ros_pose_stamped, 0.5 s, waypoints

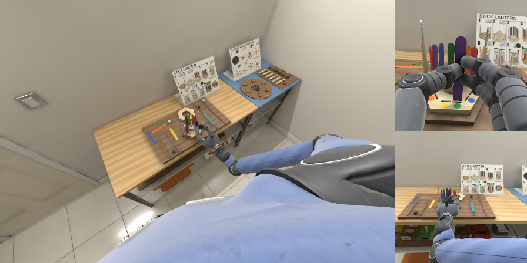R 652 -229 126, 96 27 -1, 27 -96 0, 0, tips 0 -10 177, 15 8 178, -15 9 178. Base. Head -20 55. Camera 122 -32 895, 54 -19 -82, -34 -94 0
pose: {position: {x: 0.6524, y: -0.2292, z: 0.1258}, orientation: {x: -0.703, y: -0.097, z: -0.698, w: 0.093}}
gripper: {position: 0.0000}
thumb: {thumb_x: 0.0000, thumb_y: -0.0101, thumb_z: 0.1766}
index: {index_x: 0.0152, index_y: 0.0085, index_z: 0.1782}
middle: {middle_x: -0.0152, middle_y: 0.0085, middle_z: 0.1780}
base: {forward: 0.0000, left: 0.0000, turn_left: 0.000}
head: {pan: -0.346, tilt: 0.962}

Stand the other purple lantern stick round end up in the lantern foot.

pose: {position: {x: 0.6548, y: -0.2268, z: 0.1234}, orientation: {x: -0.704, y: -0.097, z: -0.698, w: 0.093}}
thumb: {thumb_x: 0.0000, thumb_y: -0.0020, thumb_z: 0.1731}
index: {index_x: 0.0152, index_y: 0.0025, index_z: 0.1755}
middle: {middle_x: -0.0152, middle_y: 0.0026, middle_z: 0.1753}
base: {forward: 0.0001, left: 0.0001, turn_left: 0.001}
head: {pan: -0.344, tilt: 0.961}
